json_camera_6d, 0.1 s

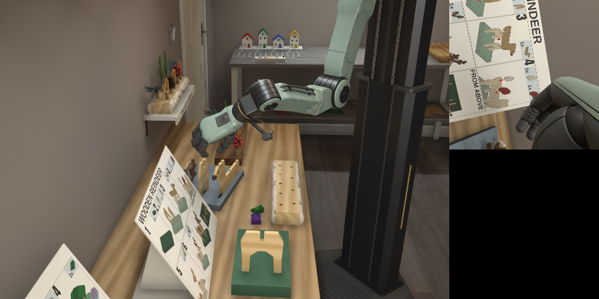R -36 2 1449, -15 49 86, -95 16 -26, 28, tips 19 33 149, 27 79 150, 5 80 150, -16 80 146. Base. Camera 834, -2 -91 -41
{"arm": {"position": [-0.036, 0.002, 1.449], "rotation": [0.262, 0.855, -0.447, -0.953, 0.157, -0.258], "gripper": 0.028, "thumb": [0.019, 0.033, 0.149], "index": [0.027, 0.079, 0.150], "middle": [0.005, 0.080, 0.150], "ring": [-0.016, 0.080, 0.146]}, "base": [0.000, 0.000, 0.000]}

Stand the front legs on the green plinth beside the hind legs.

{"arm": {"position": [-0.053, -0.005, 1.488], "rotation": [0.136, 0.874, -0.467, -0.989, 0.093, -0.114], "gripper": 0.028, "thumb": [0.019, 0.033, 0.149], "index": [0.027, 0.080, 0.150], "middle": [0.005, 0.080, 0.150], "ring": [-0.016, 0.080, 0.146]}, "base": [0.000, 0.000, 0.000]}
